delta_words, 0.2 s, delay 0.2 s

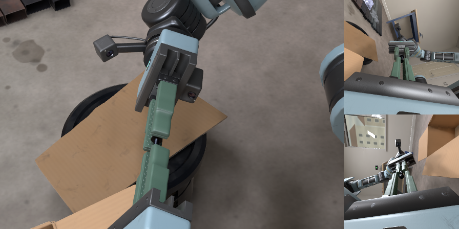R -13 522 412, -10 -1 -100, -30 95 2, 21. L -15 523 375, 10 0 99, 49 -87 -5, 8. Camera 889, 1 76 65, 100 -1 0

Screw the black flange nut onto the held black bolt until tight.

R right 0 tipaway 5 cw 1 tipleft 54 L right 0 tipaway 0 close 8
